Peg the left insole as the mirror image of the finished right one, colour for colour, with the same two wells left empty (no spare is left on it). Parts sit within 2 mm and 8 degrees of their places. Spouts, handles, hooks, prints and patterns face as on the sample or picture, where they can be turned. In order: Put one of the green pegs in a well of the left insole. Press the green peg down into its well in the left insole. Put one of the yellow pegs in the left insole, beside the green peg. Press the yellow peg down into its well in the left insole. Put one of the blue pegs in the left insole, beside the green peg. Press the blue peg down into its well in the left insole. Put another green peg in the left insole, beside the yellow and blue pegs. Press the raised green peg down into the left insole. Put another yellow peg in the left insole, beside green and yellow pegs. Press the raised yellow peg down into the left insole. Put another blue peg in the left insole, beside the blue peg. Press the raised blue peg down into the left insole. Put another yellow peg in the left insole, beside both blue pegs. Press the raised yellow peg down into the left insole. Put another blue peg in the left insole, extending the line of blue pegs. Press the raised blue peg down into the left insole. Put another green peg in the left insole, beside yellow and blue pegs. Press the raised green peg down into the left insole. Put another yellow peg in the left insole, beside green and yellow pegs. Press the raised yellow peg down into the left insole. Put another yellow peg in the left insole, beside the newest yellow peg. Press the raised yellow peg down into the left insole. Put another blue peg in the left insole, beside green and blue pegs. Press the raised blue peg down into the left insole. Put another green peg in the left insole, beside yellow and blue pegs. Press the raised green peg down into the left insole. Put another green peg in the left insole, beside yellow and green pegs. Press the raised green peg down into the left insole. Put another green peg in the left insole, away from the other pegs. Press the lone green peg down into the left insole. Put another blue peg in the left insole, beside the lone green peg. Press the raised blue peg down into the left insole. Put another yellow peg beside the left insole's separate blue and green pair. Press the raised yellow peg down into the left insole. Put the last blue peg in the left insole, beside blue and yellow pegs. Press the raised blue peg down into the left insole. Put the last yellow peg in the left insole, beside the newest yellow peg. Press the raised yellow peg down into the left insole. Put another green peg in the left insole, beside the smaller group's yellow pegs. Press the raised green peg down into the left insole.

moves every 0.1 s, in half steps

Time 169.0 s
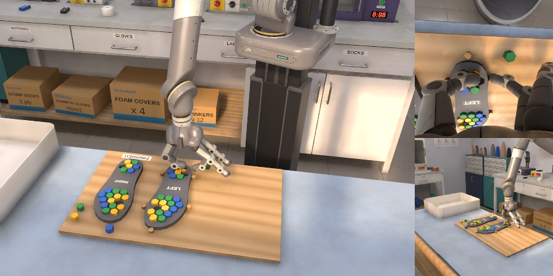C534 R489707510509600498598491483018t500481653i530621660m500521661r470624657e501546543

Rt500494507
Rt500493508
R504514500t500488509m500503500
R504498500t500486510
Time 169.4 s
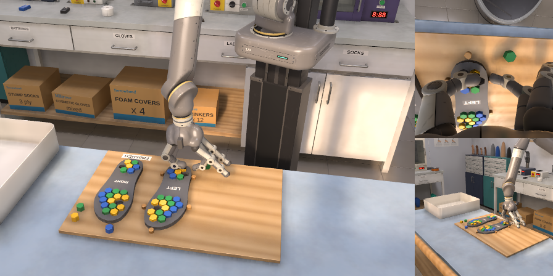C534 R489706510508600498598491483018t500481653i530621660m500522661r470624657e501546543

R506482502t500485510e505486510
R515478510500508496500t500486507e510478512
R529480519499516497500t500492503e515474512
R535486521500518500500t500503497e515478506
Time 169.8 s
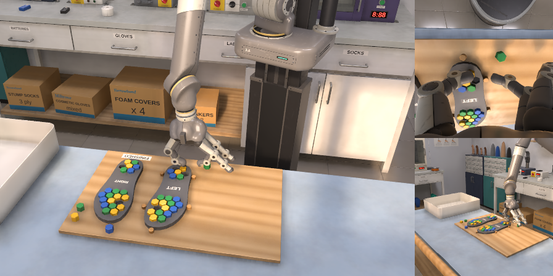C534 R493702512510599497597490477035t500466663i530621660m500524661r470624657e504541545

R537496520500518500500t500507496e513486500
R538506518501520498500t500507496
R535510520501520498500
R528510517500518500500
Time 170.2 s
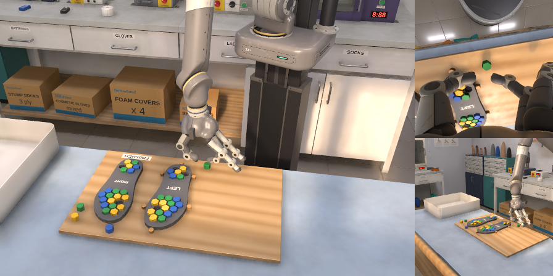C534 R501703516510599496592490463029t500472659i530621660m500524661r470624657e507539544

R517510511500514500500
R508506503
R502502501500502500500
hold
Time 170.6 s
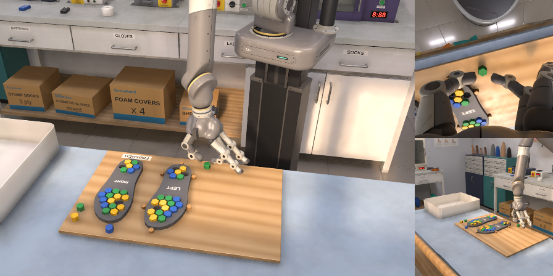C534 R503704518509599496590490457029t500473658i530621660m500524661r470624657e507540544

hold
R500508500t500502499i500503497m500495499
R500516500t500503499m500494499
R500518500500502500500t500503500
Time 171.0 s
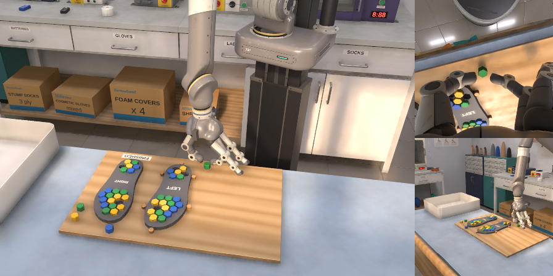C534 R503706518509599496590490457024t500474658i530621661m500521660r470624657e506541543

R500514500t500504500m500495500
Rt500504500m500495500
R500502500t500504500m500495500
Rt500504500m500495500
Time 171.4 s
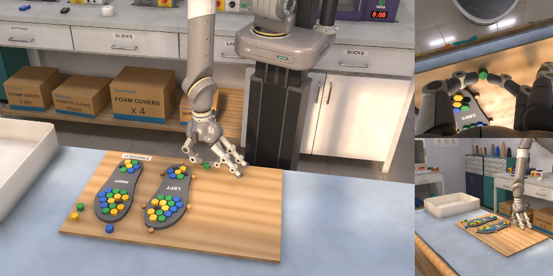C534 R503708518509599496589490456015t500478658i530620661m500515660r470624657e505543542

R500500500t500504500m500495500
R500498500t500500499m500498499r500499501
R500496500i500502498r500496504
R500490500i500501499r500495504
